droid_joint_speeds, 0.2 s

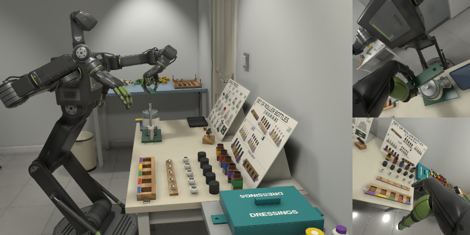R joints 121 99 -93 122 -94 82 -157, 365 -426 312, -1 0 -100, 100 0 -1, 96, tips 15 -12 123, 21 106 124, 4 106 125, -13 107 122, -28 104 102. L joints 94 31 -83 94 132 -98 -87, 367 82 269, -1 -1 -100, 92 40 -1, 23, tips 16 -27 124, 24 -65 125, 7 -65 125, -10 -43 56, -22 -42 51. Torso joints 437. Base. Camera 825 -1552 597, -19 94 -28, 98 19 -3

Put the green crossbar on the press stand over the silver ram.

[-0.03, 0.02, -0.03, 0.03, -0.03, -0.05, 0.02, 0.00, 0.000, 0.000, 0.000, 0.000, 0.000, 0.000, 0.000, 0.000, 0.000, 0.000, 0.000, 0.000, 0.000, 0.000, 0.000, -0.24, -0.10, -0.05, 0.14, -0.21, -0.04, -0.35, 0.91, 0.000, 0.000, 0.000, 0.000, 0.000, 0.000, 0.000, 0.000, 0.000, 0.000, 0.000, 0.000, 0.000, 0.000, 0.000, 0.019, 0.000, 0.000, 0.00]
